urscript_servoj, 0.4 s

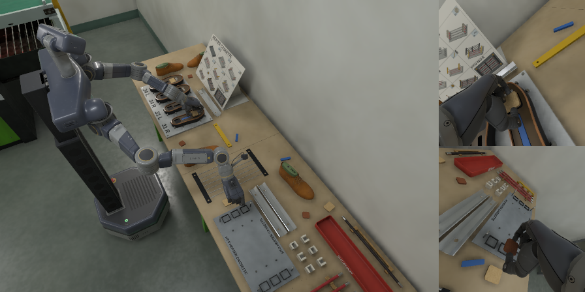R joints 65 85 -94 42 52 -71 76, 490 -707 947, 0 -2 -100, -1 -100 2, 16, tips 17 24 107, 17 67 108, 6 43 69, -10 41 61, -22 40 55. L joints 0 66 -79 70 30 -78 71, 563 -74 892, -2 0 -100, -100 0 2, 19, tips 17 -22 107, 17 -69 107, 6 -44 69, -10 -41 61, -22 -40 55. Torso joints 587. Base. Camera 164 -1225 2129, 27 55 -79, 89 -46 -2
servoj([1.1329, 1.4890, -1.6325, 0.7303, 0.9160, -1.2426, 1.3227]) # right
rq_move(212) # right
set_thumb([0.017, 0.024, 0.107]) # right
set_index([0.017, 0.067, 0.108]) # right
set_middle([0.006, 0.043, 0.069]) # right
set_ring([-0.010, 0.041, 0.061]) # right
set_little([-0.022, 0.040, 0.055]) # right
servoj([-0.0030, 1.1597, -1.3776, 1.2267, 0.5313, -1.3643, 1.2351]) # left
rq_move(204) # left
set_thumb([0.017, -0.022, 0.107]) # left
set_index([0.017, -0.069, 0.107]) # left
set_middle([0.006, -0.044, 0.069]) # left
set_ring([-0.010, -0.041, 0.061]) # left
set_little([-0.022, -0.040, 0.055]) # left
set_torso([0.587])
set_base([0.000, 0.000, 0.0000])

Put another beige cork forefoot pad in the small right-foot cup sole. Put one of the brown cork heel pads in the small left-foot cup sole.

rq_move(218) # right
set_thumb([0.017, 0.025, 0.106]) # right
set_index([0.017, 0.065, 0.107]) # right
set_little([-0.021, 0.040, 0.055]) # right
servoj([-0.0032, 1.1513, -1.3813, 1.2225, 0.5240, -1.3564, 1.2372]) # left
rq_move(210) # left
set_thumb([0.016, -0.024, 0.106]) # left
set_index([0.018, -0.067, 0.106]) # left
set_little([-0.021, -0.040, 0.055]) # left
set_base([0.000, 0.000, 0.0003])
